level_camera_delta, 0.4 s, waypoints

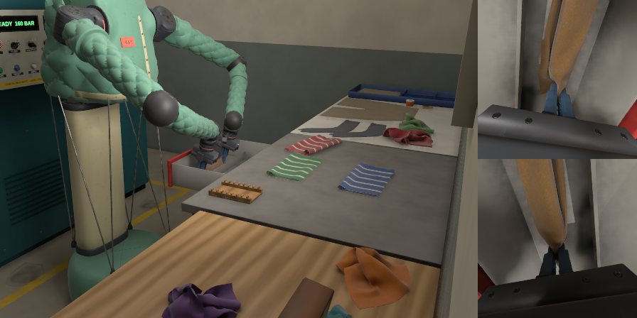R -161 715 1914, -24 96 12, 85 27 -44, 7. L -67 714 2100, -24 96 12, -85 -27 44, 4. Base. Camera 1393, 1 32 95, 100 -2 0

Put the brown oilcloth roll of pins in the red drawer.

R498507501500500500499 L498507500500500500498 B500500500
